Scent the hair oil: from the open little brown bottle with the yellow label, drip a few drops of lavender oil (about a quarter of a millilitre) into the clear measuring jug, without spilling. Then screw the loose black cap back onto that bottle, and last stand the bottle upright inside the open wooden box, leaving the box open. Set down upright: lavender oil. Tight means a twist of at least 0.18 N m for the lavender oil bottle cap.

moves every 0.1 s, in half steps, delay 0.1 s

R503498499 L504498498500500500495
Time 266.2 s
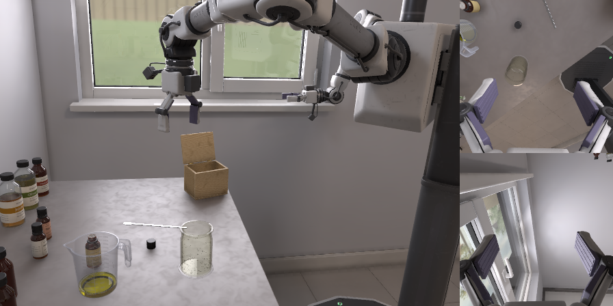C518 R556574680401507493507493400096e635495682 L467559483500600500557500582096e517484425

L499502497497494501500
L491510496494484501489
L477524495488466504500
L464538493481448507483
L455546492476434511500
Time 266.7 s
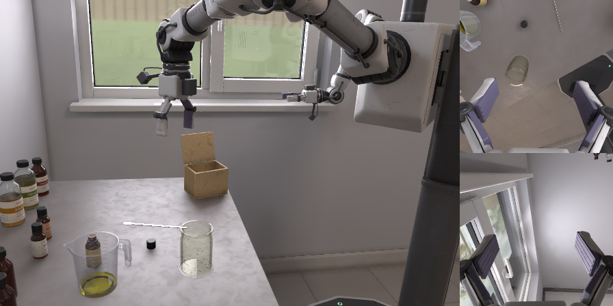C518 R556574680401507493507493400096e635495682 L464563482499600494544506590088e515479430

L451550492474428514494
L447554490473426520500
L447554490475426524496
L447554490474426529500
L447552490475428531500
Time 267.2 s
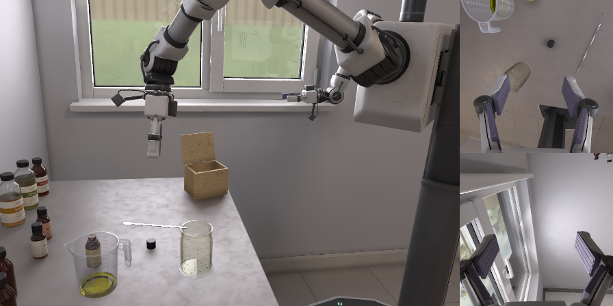C518 R556574680401507493507493400096e635495682 L451576480496596471483528594070e502472457

L446554491475430534500
L446552491476432537500
L445552489477432542500
L445554489477434547500
L445554489477436550500
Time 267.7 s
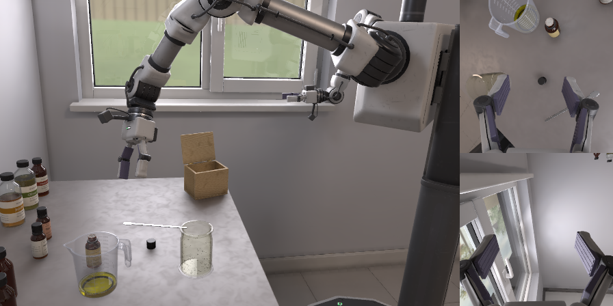C518 R556574680401507493507493400096e635495682 L438590478494585448426531560070e491483482

L447552490477440550500
L453552484481448547500
L459554476483458541500
L469554463488472530500
L482552455494486517500
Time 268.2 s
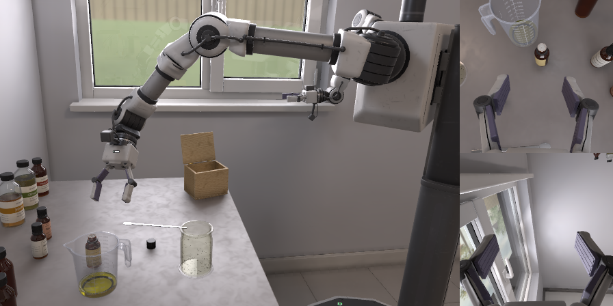C518 R556574680401507493507493400096e635495682 L426604474492572431402505517070e485506499

L492544454499494509500
L496532462
L498516477
hold
hold
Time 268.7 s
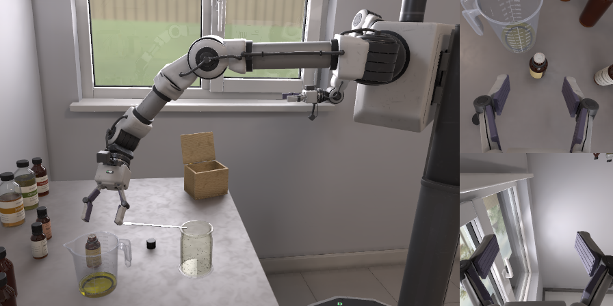C518 R556574680401507493507493400096e636495682 L423613466491571430401500513070e485519497

hold
hold
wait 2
L504496498
L505496496
hold
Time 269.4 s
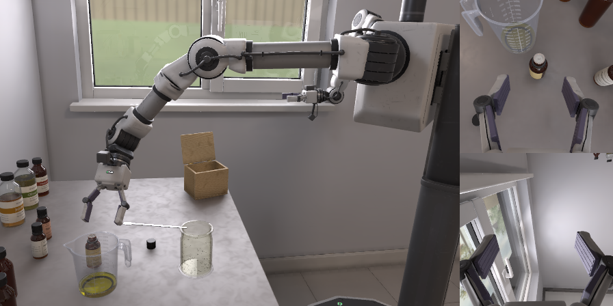C518 R556574680401507493507493400096e635495682 L423612466491571430401500513070e485519497

hold
hold
L500506493
L498518482
L495534468
L492544457
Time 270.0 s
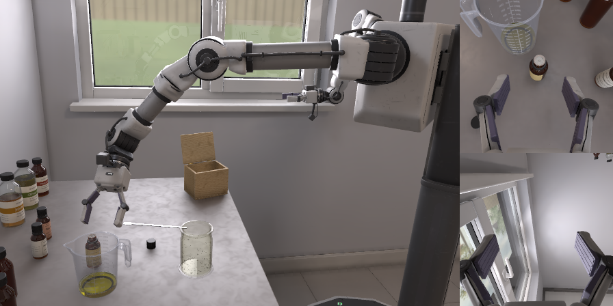C518 R556574680401507493507493400096e635495682 L423614464491571430401500513070e485520496

L493546455
L494540458
L498526470
L501514484
hold
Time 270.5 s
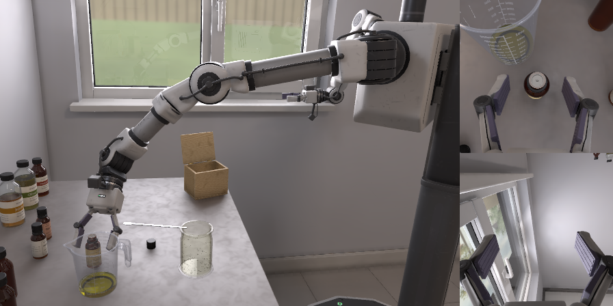C518 R556574680401507493507493400096e635495682 L421624455491571430401500512070e486534493

hold
hold
L503498499500500500460
L503498499500500500460
L504498498500500500460
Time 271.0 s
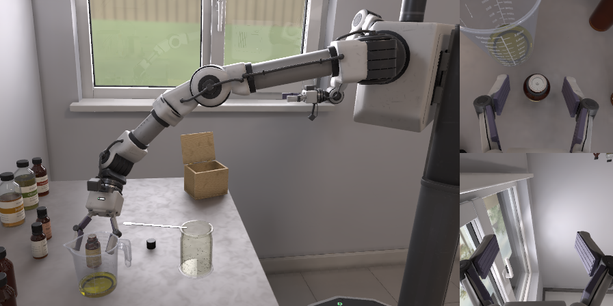C518 R556574680401507493507493400096e635495682 L421625454491571430401500513064e486535493

L504496498500500500460
L504496498500500500468
hold
hold
hold
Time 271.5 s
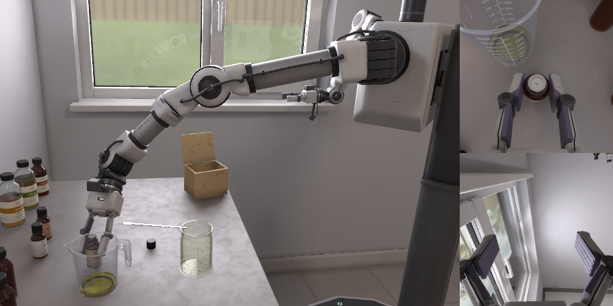C518 R556574680401507493507493400096e635495682 L421625454491571430401500513032e486535492

hold
hold
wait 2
L504496500
hold
hold
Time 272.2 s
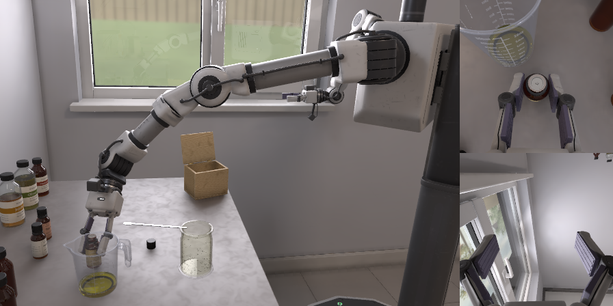C518 R556574680401507493507493400096e635495682 L421625454491571430401500513031e486535492

hold
L503488499
L503476499
L504450500
L504428500
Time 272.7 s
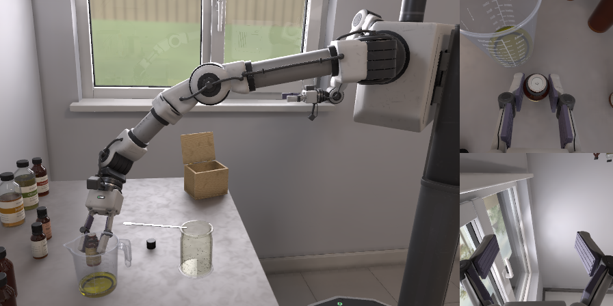C518 R556574680401507493507493400096e635495682 L421623454491571430401500513031e486533492

L504402500
L504388498
L504376498498500499500
L504380493498502496500
L505396482497510491500
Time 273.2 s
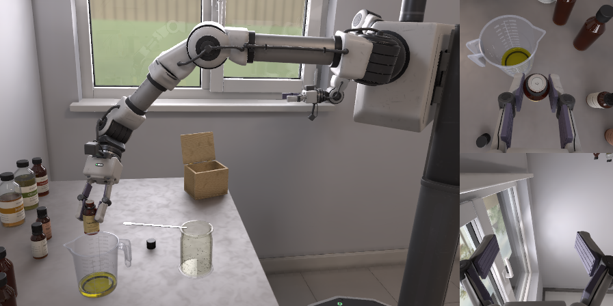C518 R556574680401507493507493400096e635495682 L421601454490571430401500514031e485509486

L507416464492518483500
L508446443487530472500
L510468433485540464500
L512484427484548459500
L513490432484550459500
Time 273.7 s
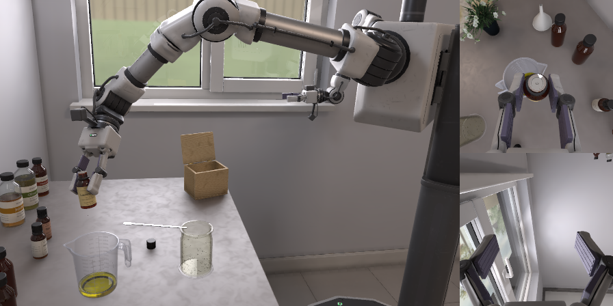C518 R556574680401507493507493400096e635495682 L422583445489568428407518532031e488495474

L515494436484550459500
L515496443484548459500
L515500448484548459500
L513502454484550459500
L514506459484552459500
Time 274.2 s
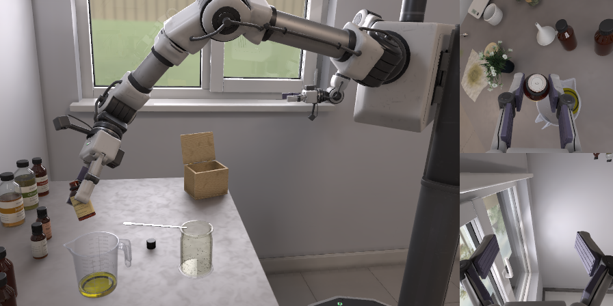C518 R556574680401507493507493400096e635495682 L425582430481564426440552560031e492493459

L516508465485550461500
L514510471485550461500
L512510477483552463500
L512514482482554462500
L513516487482554465500
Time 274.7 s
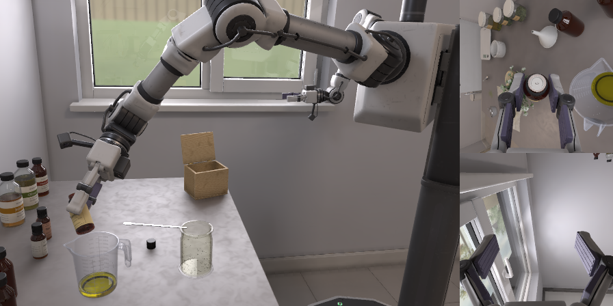C518 R556574680401507493507493400096e635495682 L427585422470563428491573568031e498495445

L510516495481554466500
L511516502480554468500
L510516507479554470500
L508514510481550474500
L508510510484540480500
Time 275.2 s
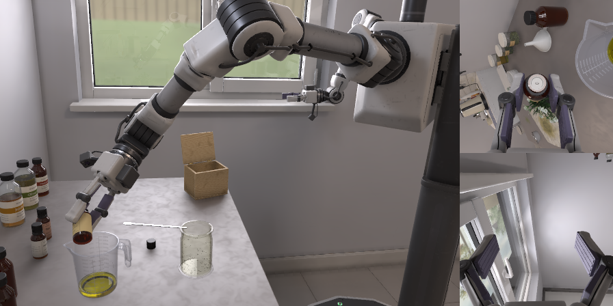C518 R556574680401507493507493400096e635495682 L429590421457562435541578547031e505501433

L506506509489526488500
L504500505494514494500
L503498502
hold
hold
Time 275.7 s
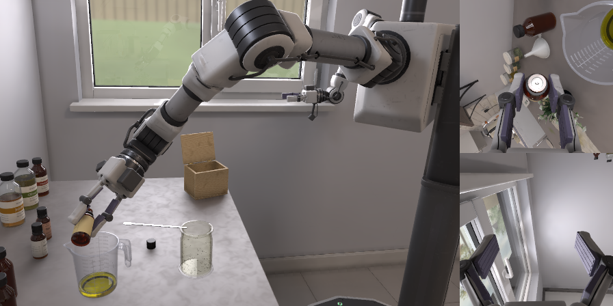C518 R556574680401507493507493400096e635495682 L430592422450562439557576531031e508504428

L502496497494504498500
L500498496486508496500
L497500493474516493500
L494500494463522488500
L494500494455526485500
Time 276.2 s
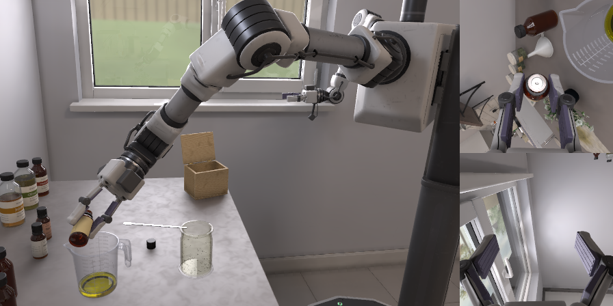C518 R556574680401507493507493400096e635495682 L429592422448558437561577521031e506503431

L493500496452524483500
L493502496450522482500
L493502496448520481500
L494502498450520482500
L496500500454516482500
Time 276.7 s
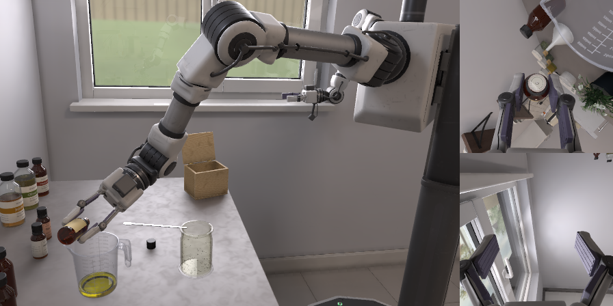C518 R556574680401507493507493400096e635495682 L427593420442538428572566477031e496504445

L497500501464512486500
L497500501475508491500
L500498500486504496500
hold
hold
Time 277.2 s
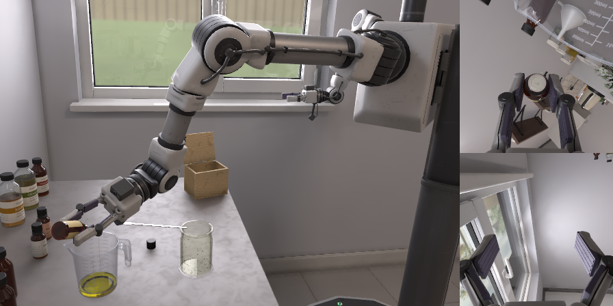C518 R556574680401507493507493400096e635495682 L425594420438524425574549454031e491509454

hold
hold
hold
hold
hold
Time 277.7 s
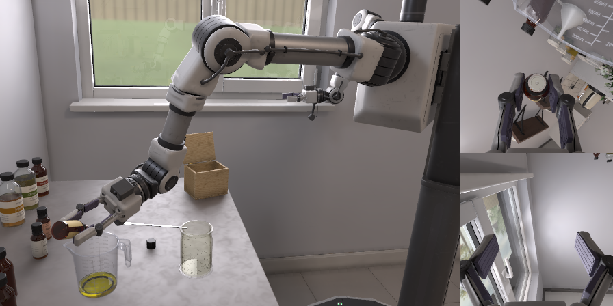C518 R556574680401507493507493400096e635495682 L425594420438524425575548454031e491509454

hold
hold
hold
hold
hold
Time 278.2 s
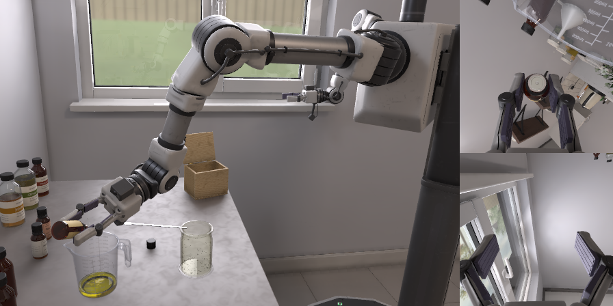C518 R556574680401507493507493400096e635495682 L425594420438524425575548454031e491509454

hold
hold
hold
hold
hold
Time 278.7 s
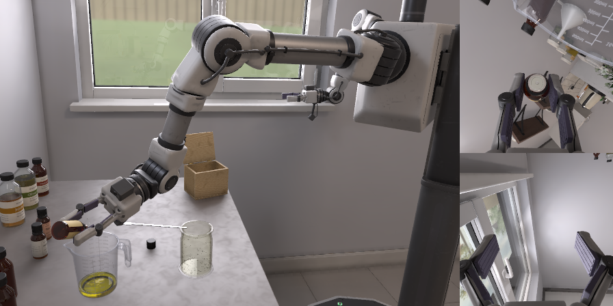C518 R556574680401507493507493400096e635495682 L425594420438524425575548454031e491509454

hold
hold
hold
hold
hold
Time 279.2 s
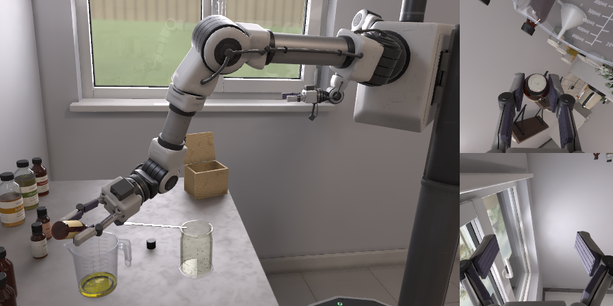C518 R556574680401507493507493400096e635495682 L425594420438524425575548454031e491509454

hold
hold
hold
hold
hold
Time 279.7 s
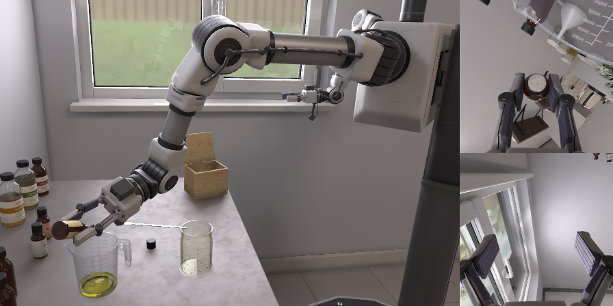C518 R556574680401507493507493400096e635495682 L425594420438524425575548454031e491509454

hold
hold
hold
hold
hold
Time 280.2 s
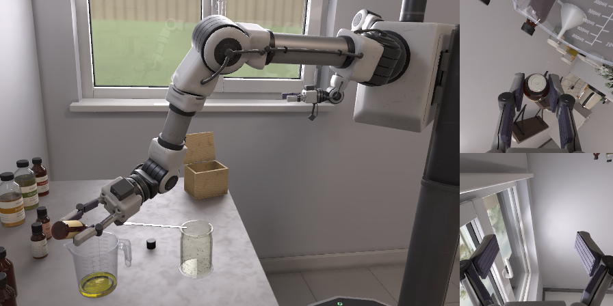C518 R556574680401507493507493400096e635495682 L425594420438524425575548454031e491509454

hold
hold
hold
hold
hold
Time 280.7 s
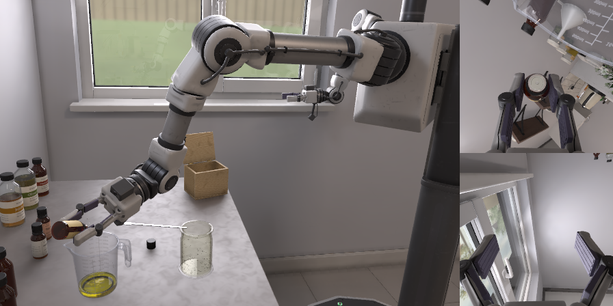C518 R556574680401507493507493400096e635495682 L425594420438524425575548454031e491509454

L502498501501500498500
hold
hold
hold
hold
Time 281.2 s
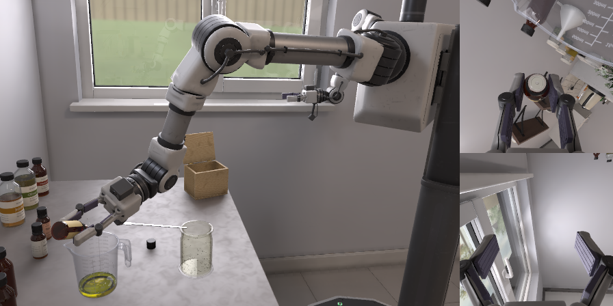C518 R556574680401507493507493400096e635495682 L425594420438525425575548454031e491509454

hold
hold
hold
hold
hold
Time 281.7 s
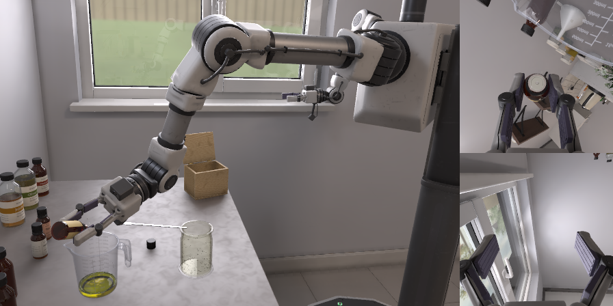C518 R556574680401507493507493400096e635495682 L425594420438525425575548454031e491509454

hold
hold
L503496499502498504500
L506494499512494510500
L508490498524490518500
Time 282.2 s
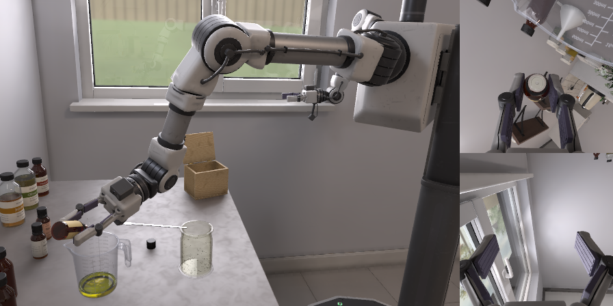C518 R556574680401507493507493400096e635495682 L425594420439525425575549455031e491509454

L513488499539486528500
L514486500550482537500
L514486500555476543500
L513486501557474544500
L511488505558472543500
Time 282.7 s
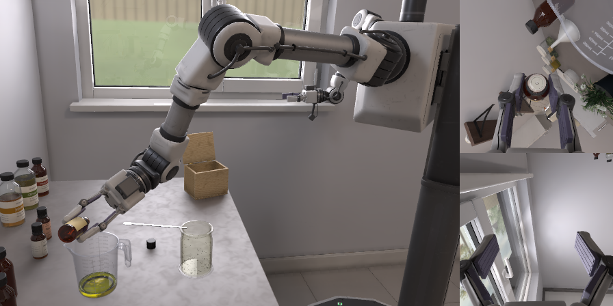C518 R556574680401507493507493400096e635495682 L427592420441535427563576485031e496505445

L512488508558470543500
L512488510557468541500
L513488513553466536500
L517492521545470522500
L523498531535476501500
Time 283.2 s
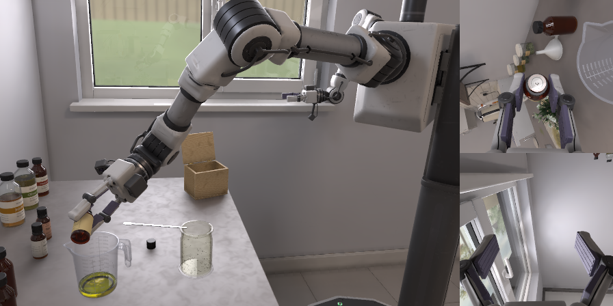C518 R556574680401507493507493400096e635495682 L430590422445549432529587539031e503502434

L534506546525486476500
R501500498502500501500 L542512560516496453500
R493500493511496502500 L553512577515504440500
R484500485522494502500 L557510589518510435500
R468498472537488505500 L559506600521514438500
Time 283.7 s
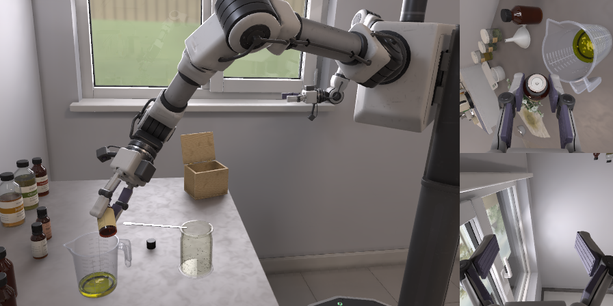C518 R555574679401507492508496400096e634496681 L438592434466572439541570559031e502496438

R455498459552484508500 L559502607526516441500
R446498451561482509500 L559498612529516447500
R443500449566482512500 L555494617532516451500
R443498449565482514500 L553490617533516457500
R444500450566480516500 L549486620535516461500
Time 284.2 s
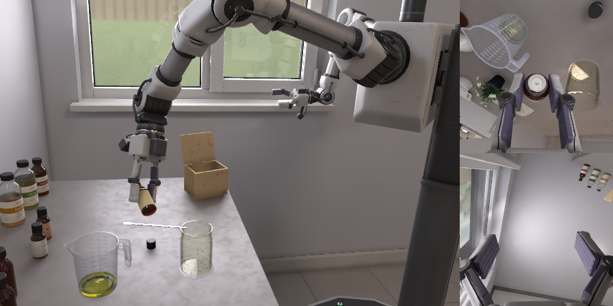C518 R544574670402506483519538409096e617494677 L451593461498591459572530563031e497485453

R444498450566480516500 L546484620538516467500
R444498450565482518500 L542482620539516473500
R446498448563482520500 L537478619539516477500
R446498448562482521500 L534476620539516480500
R444498450563482524500 L532474623540514486500
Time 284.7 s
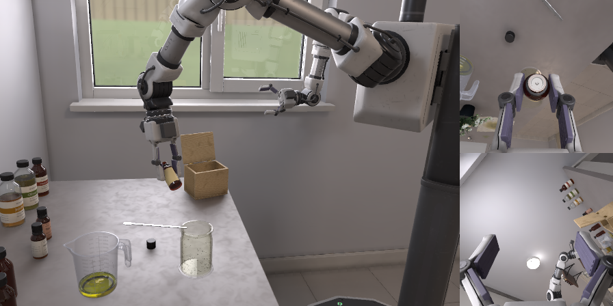C518 R529574657405505470521582447096e598495667 L461589490518597486583493556031e495478468

R443498451562482526495 L529474624541512488500
R444498450563482529500 L525472623540512493500
R443498449563482529491 L522472624541512496500
R444498450561482530500 L518470623540510500500
R444498450559482531496 L513470623539508502500
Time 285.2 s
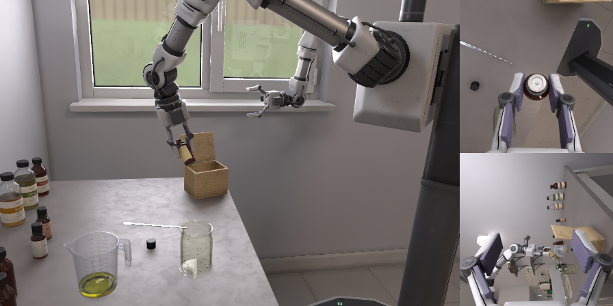C518 R515574645409504458504600500087e583497655 L466583520526595514586470541031e496472483

R444500450559484534500 L510468624540508504500
R444500450558484535496 L508468624540506509500
R444498450557484537500 L504468622537504512500
R444496450556484539495 L502468623537504517500
R444498450555484540500 L498468625536502521500
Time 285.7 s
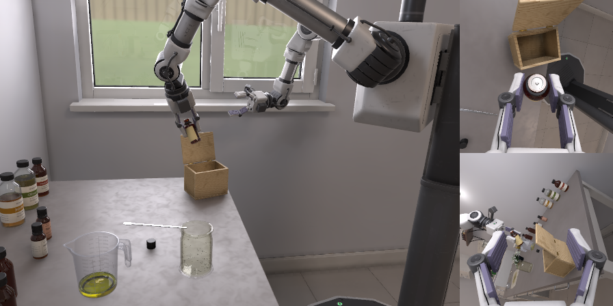C518 R500574632416503446474585545079e573501643 L468576550523588540590465526031e498468499

R445498452555486540496 L494468623534500525500
R445498452554486542500 L492468623531498530500
R445498452553486544497 L490470622528496535500
R446498451550486544500 L489476617524494537500
R444498450548486543500 L488480607518492538500
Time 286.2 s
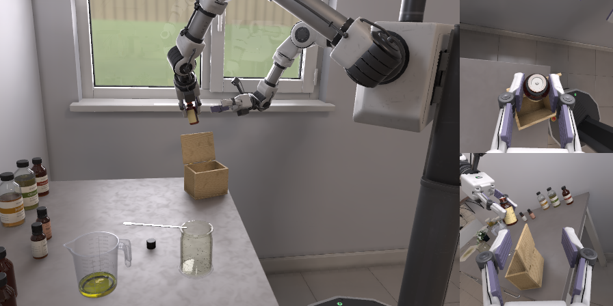C518 R484574618424501435440537571066e565509632 L465568583502577563596482519031e507465522

R444498450540488538500 L490486582513492532500
R444498450531492530500 L496492554508494524500
R445498445519496519500 L499496528
R446498444
R452498450
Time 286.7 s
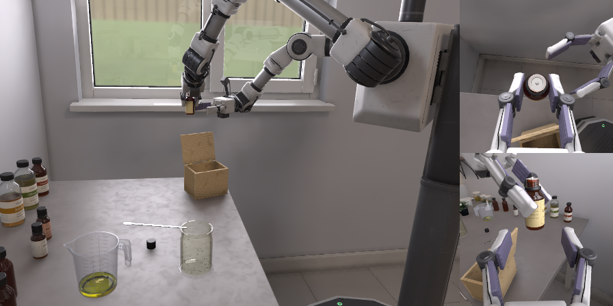C518 R471574607430500429429501570066e561518624 L463566598485571569597499523031e512465532

R461498458
R474498474
R487498487500502500460
R498498496500502500460
R503498499500502500460
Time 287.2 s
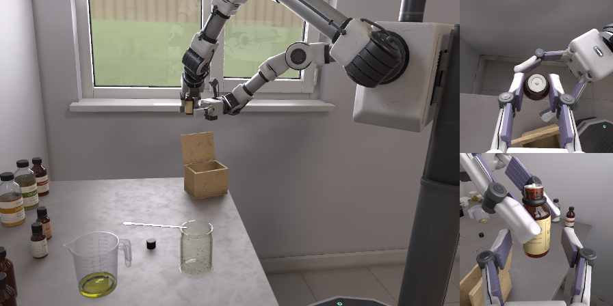C518 R462574597430500429429500570066e560525618 L462566598485571569597499523031e512465532

R504496500500502500460
R504496500500500500468 L506498499
hold
hold
hold
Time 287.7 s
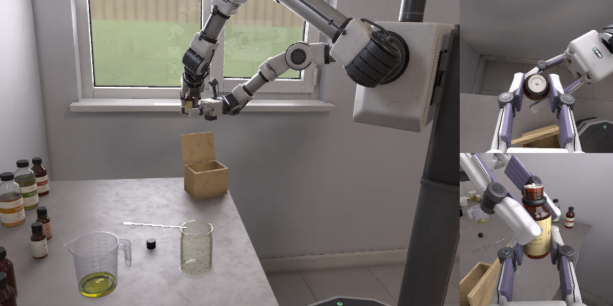C518 R461574597430500429429500570031e560525618 L462566598484571569597499523031e512465532

L506500499500500500525
hold
hold
L504498500
hold
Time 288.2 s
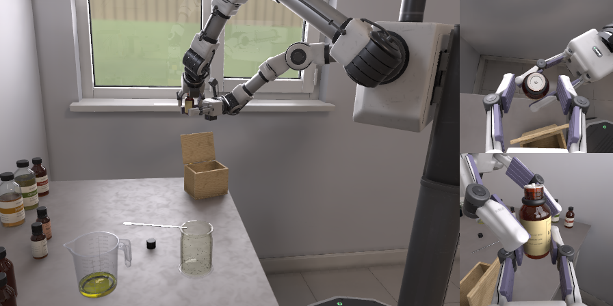C518 R461574597430500429429500570031e560525618 L463566598484571569597499523056e512465532

hold
L505492496
L506484487
L509472472
L512460455499498497500
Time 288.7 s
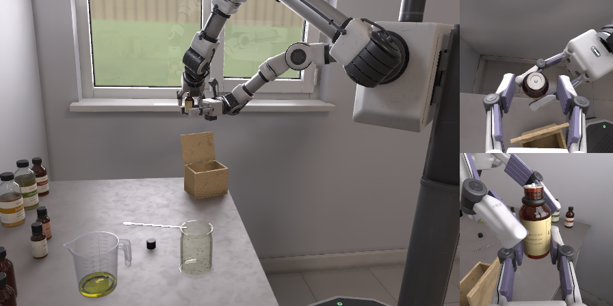C518 R461575597430500429429500570031e560525618 L463565597484571569597499523056e512464531

L514462442499494490500
L512480434498490477500
L506506428495482463500
L499526421492476454500
L497540417487472451500
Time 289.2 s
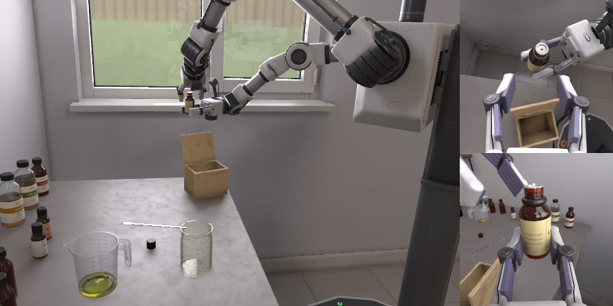C518 R462574597430500429429500570031e560525618 L465559583489573567595487529056e511458517

R504498500 L497548410484468451500
L495550404480464454500
L493550400478462457500
L491552396474462459500
L493554393472460463500
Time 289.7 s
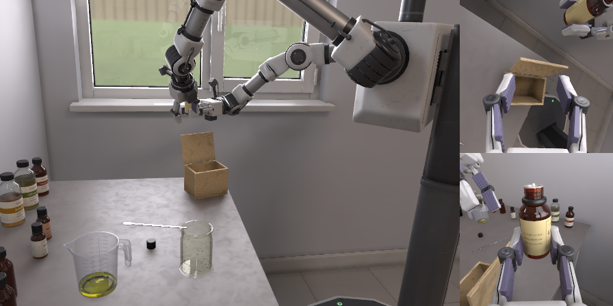C518 R461575597430500429429500570031e560525618 L463570561503582557572458556056e501464500

L490556391470458469500
L488554390470456473500
L486552389468456477500
L488552390468456479500
L487552387468454484500
